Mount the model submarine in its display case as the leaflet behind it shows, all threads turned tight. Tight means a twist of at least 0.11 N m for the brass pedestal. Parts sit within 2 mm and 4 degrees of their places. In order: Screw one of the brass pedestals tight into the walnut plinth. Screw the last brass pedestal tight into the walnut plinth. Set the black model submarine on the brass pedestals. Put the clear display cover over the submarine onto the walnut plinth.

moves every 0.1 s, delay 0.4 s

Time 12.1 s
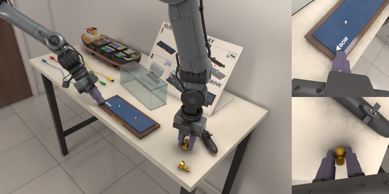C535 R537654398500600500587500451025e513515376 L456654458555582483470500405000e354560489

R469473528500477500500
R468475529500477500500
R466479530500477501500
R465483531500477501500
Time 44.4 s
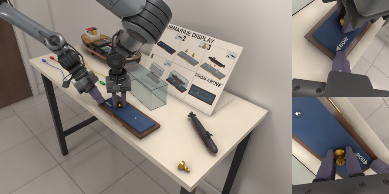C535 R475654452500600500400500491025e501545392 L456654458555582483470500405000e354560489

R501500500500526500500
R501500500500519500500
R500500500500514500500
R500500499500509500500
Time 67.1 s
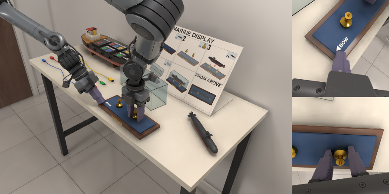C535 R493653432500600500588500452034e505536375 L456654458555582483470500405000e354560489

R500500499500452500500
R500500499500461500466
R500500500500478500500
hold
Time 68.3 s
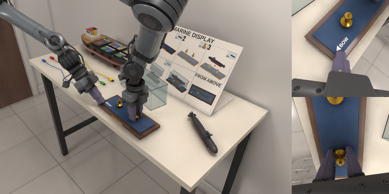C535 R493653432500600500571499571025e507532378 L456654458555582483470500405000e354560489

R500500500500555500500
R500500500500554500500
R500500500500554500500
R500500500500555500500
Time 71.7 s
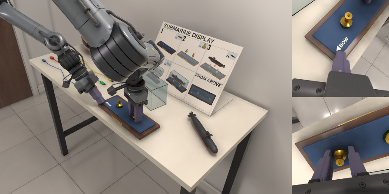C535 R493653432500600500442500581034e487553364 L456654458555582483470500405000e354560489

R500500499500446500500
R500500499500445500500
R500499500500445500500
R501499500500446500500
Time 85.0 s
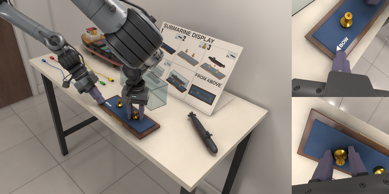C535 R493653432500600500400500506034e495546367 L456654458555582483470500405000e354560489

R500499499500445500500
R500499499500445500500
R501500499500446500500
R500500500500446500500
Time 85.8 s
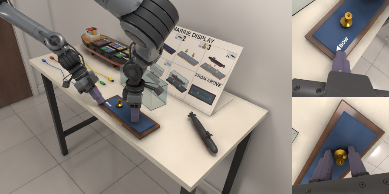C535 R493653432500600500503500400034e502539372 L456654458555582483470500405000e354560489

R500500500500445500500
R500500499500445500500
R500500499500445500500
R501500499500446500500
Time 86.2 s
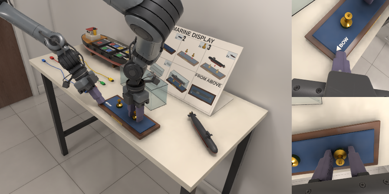C535 R493653432500600500576500435034e504536375 L456654458555582483470500405000e354560489

R501500499500447500500
R501500499500452500500
R500500500500461500466
R500499500500478500500
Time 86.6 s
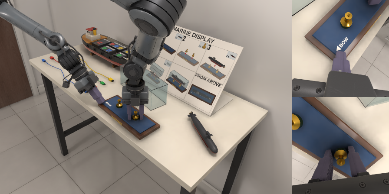C535 R492653432500600500599500513034e506534377 L456654458555582483470500405000e354560489

hold
hold
R500500499500504500500
R500500499500517500500
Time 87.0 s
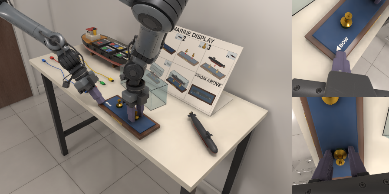C535 R493653432500600500567500574034e507532379 L456654458555582483470500405000e354560489

R500500499500531500500
R500500500500542500500
R500500500500548500500
R500500500500551500500
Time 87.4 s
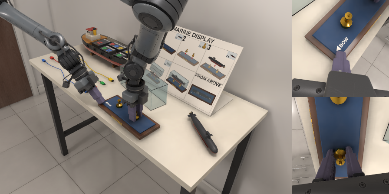C535 R493653432500600500564500577025e508532379 L456654458555582483470500405000e354560489

R500500499500552500500
R500500499500552500500
R500500500500551500500
R500500500500551500500
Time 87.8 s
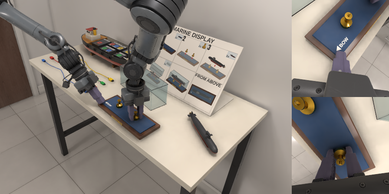C535 R493653432500600500596500528025e506534377 L456654458555582483470500405000e354560489

R500500500500552500500
R500500500500552500500
R500500500500551500500
R500500500500551500500
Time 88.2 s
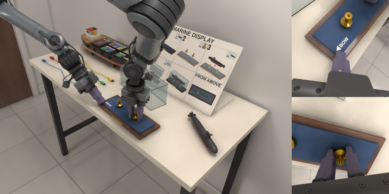C535 R493653432500600500588500452025e505536375 L456654458555582483470500405000e354560489

R500500500500552500500
R500500500500552500500
R500500500500551500500
R500500500500551500500
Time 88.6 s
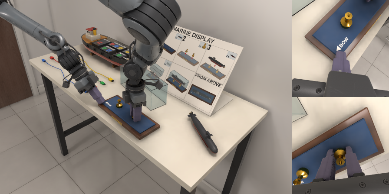C535 R493653432500600500528500404025e503538373 L456654458555582483470500405000e354560489

R500500500500552500500
R500500500500552500500
R500500500500552500500
R500500500500551500500e493508496
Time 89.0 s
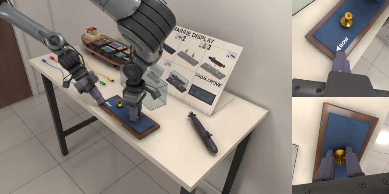C535 R493653432500600500453500412025e500541370 L456654458555582483470500405000e354560489

R500500500500551500500
R500500500500552500500
R500500500500551500500
R500500500500545500500
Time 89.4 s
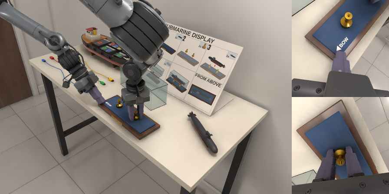C535 R493653432500600500404500472025e497545368 L456654458555582483470500405000e354560489

R500500500500539500500
R500500500500532500500
R500501500500526500500
R500501500500520500500
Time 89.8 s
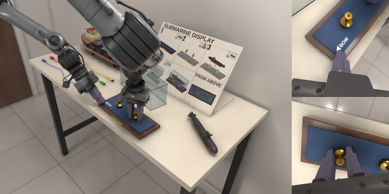C535 R493653432500600500412500547025e492549365 L456654458555582483470500405000e354560489

R499501500500514500500
R499501499500507500500
hold
hold
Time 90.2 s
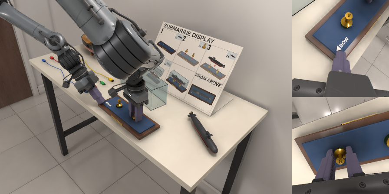C535 R493653432500600500445500583026e488553364 L456654458555582483470500405000e354560489

R499500500500505500500
R499500500500510500500
R499500500500511501500
R500500500500511501500
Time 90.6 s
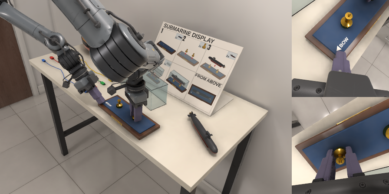C535 R493653432500600500456500590025e487554363 L456654458555582483470500405000e354560489

R500500500500510500500
R500501500500508500500
R500501500501506500500
R500500500501505500500
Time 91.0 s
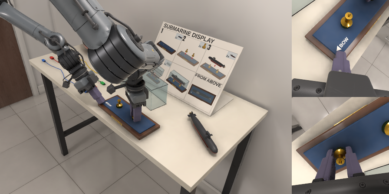C535 R493653432500600500466500594025e486554363 L456654458555582483470500405000e354560489

hold
hold
R500500501500501500512
hold
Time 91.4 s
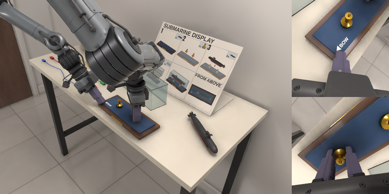C535 R493653432500600500477500597025e484555363 L456654458555582483470500405000e354560489

R500500500500502500500
L500505499
L500501500500499501500
L499494500499497502540e500497504
R500495500 L498480503499492503540e494495510
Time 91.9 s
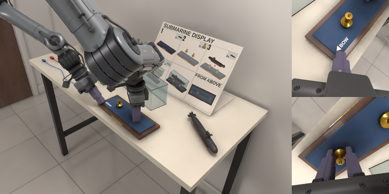C535 R493653432500600500479500598030e484556363 L456654458555582483470500405000e354560489

R500489501500498500510 L496468508498487505540e489495514
R501483500500493500500 L492461515497482506540e485497514
R501478500499487500500 L488459521497477507540e483499511
R500479500498476500500 L483464528497474507539e481501507
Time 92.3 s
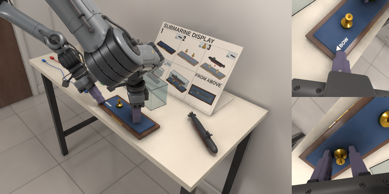C535 R493653432500600500481500598037e484556363 L456652458554583484473499404000e354560489

R501482500497464500500 L480471533497473506500e481503505
R502483499497456500500e523480510 L478482536498475505500
R505481499496453501500e530471513 L480493534499478504500
R513476496496455502500e532463513 L486500525499484503500
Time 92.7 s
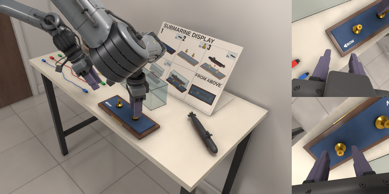C535 R493645432500600499466501594047e487553362 L452635465549587496504494400049e348559495

R522472494496458502500e528462508 L491503515499490502500
R532475491496461502500e520468504 L496503506500494501500
R540482491496463503500
R546492490496468503500 L500500500
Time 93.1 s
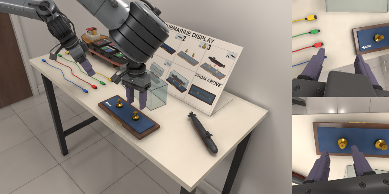C535 R494637432502600495415504552047e497544366 L443628480542590510539492408066e339560497

R550502490497474502500
R550510489497484501500
R551515489497492500500
R551519490497497499500
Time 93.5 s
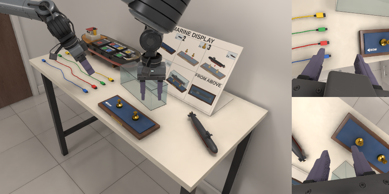C535 R510627428502599490400502497047e506529368 L441629482540591513545492411066e338561496

R549522490497499499500
R545524490498500499500
R540523491498500499500
R529518494498500498500
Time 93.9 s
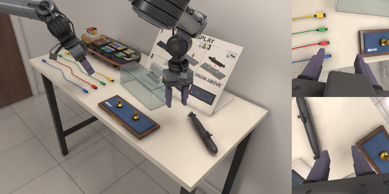C535 R532632423503599486403500476047e508529371 L441629483540591513545492411066e338561496

R518512497
R508506499499500499500
R502502500
hold
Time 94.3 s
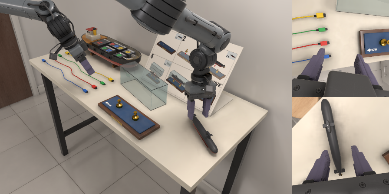C535 R551641419503598483403499475047e507535382 L441629482540591513545493411066e338561496

hold
hold
hold
hold
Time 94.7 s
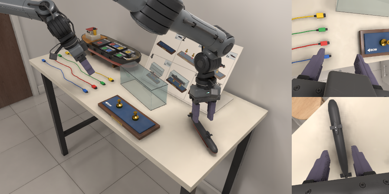C535 R554644418504598482403500475047e506537387 L441629483540591513545493411066e338561496

R501500501
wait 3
R500506499
R500512498
R499518498
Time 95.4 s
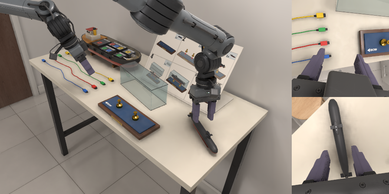C535 R554644419505598482403500475047e506537388 L441629483540591513545492411066e338561496

R500522498
R501521498
R501517499
R500513498
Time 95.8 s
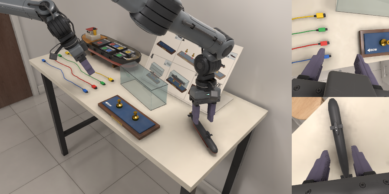C535 R555646418505598482403500475047e505538389 L441629483540591513545492411066e338561496

R500508499
R501503500
hold
hold
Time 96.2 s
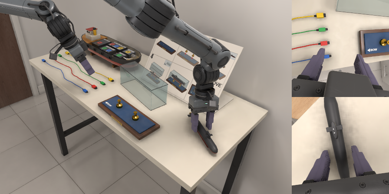C535 R555655417504598482403500475047e502543396 L441629483540591513545493411066e338561496

R499501500500500500472
hold
hold
hold
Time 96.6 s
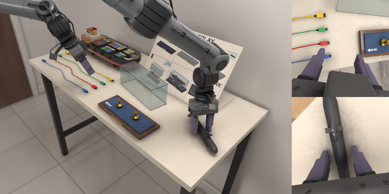C535 R555657417505598482403500475047e502544398 L441629483540591513545492411066e338561496

hold
hold
hold
hold
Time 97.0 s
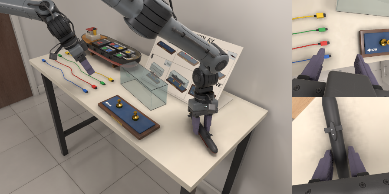C535 R554657417505598482403500475027e502544398 L441629483540591513545492411066e338561496

R500495500500498500500
R500489500500494500500
R499481500500486500500
R496474502500478500500
R491470504500470500500
R485470506500464501500
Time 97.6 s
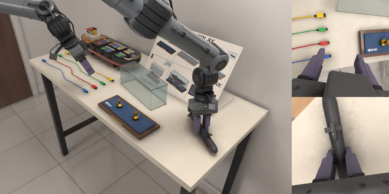C535 R554656417505598482403500474025e502543397 L441629483540591513545493411066e338561496

R480472508500461501500
R477474509500460501500
R475477510500460501500
R473479511501460501500
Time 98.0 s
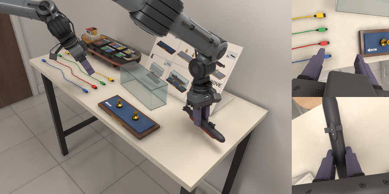C535 R553646418511598484416501445025e506536382 L441629483540591513545492411066e338561496

R472481512501461501500
R470483511500461500500
R469484512500461500500
R468486511500461500500
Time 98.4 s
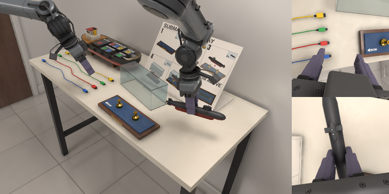C535 R543634422518598493463500407025e510522370 L441629483540591513545492411066e338561496

R468489511500460501500
R467491512500460501500
R465494513500461500500
R465497512500461500500
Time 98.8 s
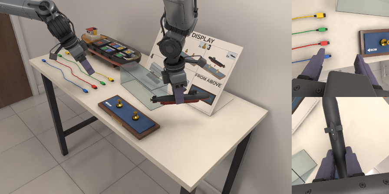C535 R530626427518598504522500402025e511512365 L441629483540591513545492411066e338561496

R465501512500460501500
R465504511500460501500
R466508510501460500500
R467513510501460500500
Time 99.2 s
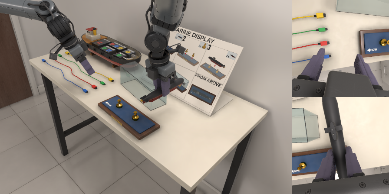C535 R515622432513598513574500432025e511508363 L441629483540591513545492411066e338561496

R471519508500460500500
R475523508500461500500
R479525505500463500500
R483524503500467500500
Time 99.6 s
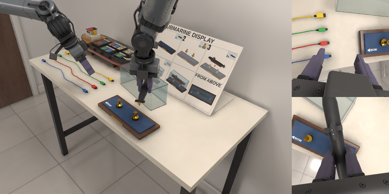C535 R500624437502598518599500487025e511512364 L441629483540591513545493411066e338561496

R489519502500475500500
R494512502500484500500
R498505500500493500500
R500501500500498500500
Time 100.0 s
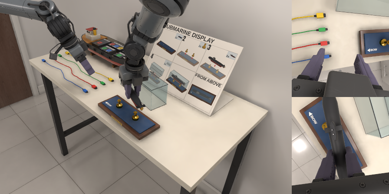C535 R488634440492598516590500544025e509523368 L441629483540591513545493411066e338561496

hold
hold
R500502500
R500504500
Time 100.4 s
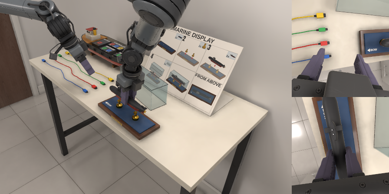C535 R485640441487598514575500566025e508528372 L441629483540591513545493411066e338561496

R500506500
R500507500
R500507500
R500505500
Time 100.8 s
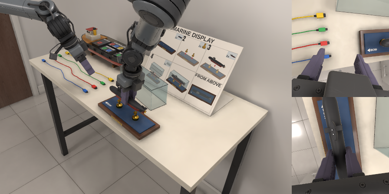C535 R485640441487598514575500566025e508528372 L441629483540591513545492411066e338561496

R500504500
R501503500
hold
hold
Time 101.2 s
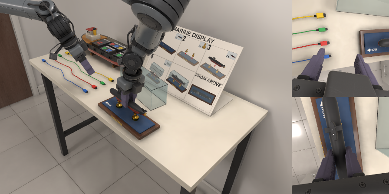C535 R485643441487598514575500566025e507530372 L441629483540591513545493411066e338561496

R500500500
hold
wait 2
R500500500500500500522
R500501500
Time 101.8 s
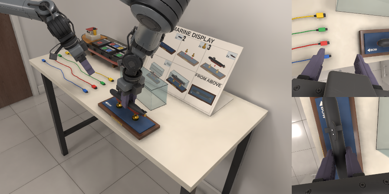C535 R485644441487598514575500566025e507530372 L441629483540591513545492411066e338561496

R501502499
hold
hold
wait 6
R500499500
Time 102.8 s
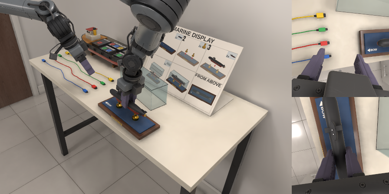C535 R485644441487598514575500566030e507530372 L441629483540591513545492411066e338561496

hold
hold
R500498500
R501494499
R502488500500500500540
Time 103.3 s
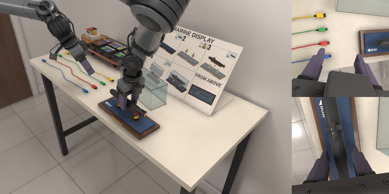C535 R485644440487598514575500566047e507531372 L441629483540591513545492411066e338561496

R504478502501501501540
R506472508502501501540
R509472520503502502540
R511476534505503504540
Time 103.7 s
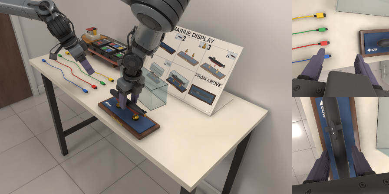C535 R485643440487598514575500566047e507530372 L441629483540591513545492411066e338561496

R512483545506503505529
R513490551506504505500
R513497554506504505500
R513501553506504504500
